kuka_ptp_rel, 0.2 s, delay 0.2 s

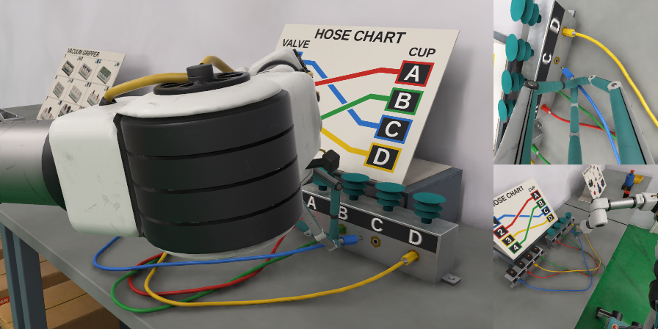R joints 137 77 -121 119 -113 69 61, 614 -374 880, 59 -15 -79, -76 21 -61, 0, tips 0 -3 195, 6 2 200, -6 0 200. Torso joints 203. Base. Camera -21 -803 1230, 69 67 -29, 70 -71 1

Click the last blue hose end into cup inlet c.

PTP_REL {A1 -1.31, A2 1.19, A3 0.23, A4 -3.18, A5 6.40, A6 -2.49, A7 -12.58}
GRIP(72.9)
